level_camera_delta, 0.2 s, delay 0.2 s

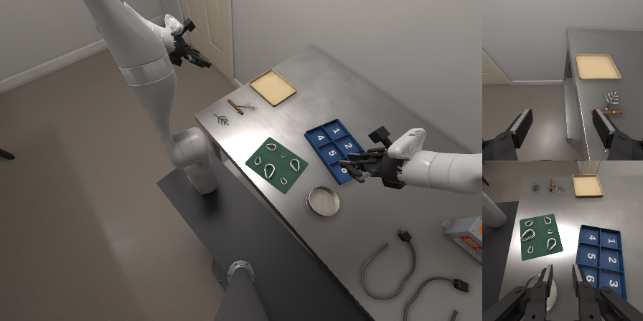R 308 492 235, -34 80 50, 81 -1 58, 30. L -153 517 690, 62 68 40, 59 -6 -81, 85. Camera 685, 0 90 43, 100 0 0

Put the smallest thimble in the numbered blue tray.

R478516516495522500501 L500500500
